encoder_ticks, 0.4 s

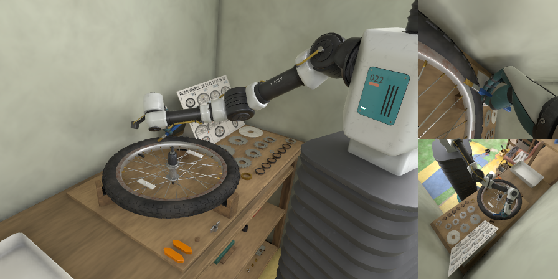R joints 20 48 46 -4 -88 54, 239 -744 934, -57 2 -82, -3 -100 0, 9, tips 16 33 125, 23 57 126, 7 57 125, -10 43 56, -22 42 51. Torso joints 444. Base. Camera 706 317 1477, -48 -75 -45, -85 52 4
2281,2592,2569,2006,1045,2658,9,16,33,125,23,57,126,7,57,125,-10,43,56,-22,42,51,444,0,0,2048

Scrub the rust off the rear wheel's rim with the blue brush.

2358,2551,2508,1921,1214,2514,0,18,54,117,21,44,121,6,47,120,-10,43,56,-21,41,52,444,0,0,2048
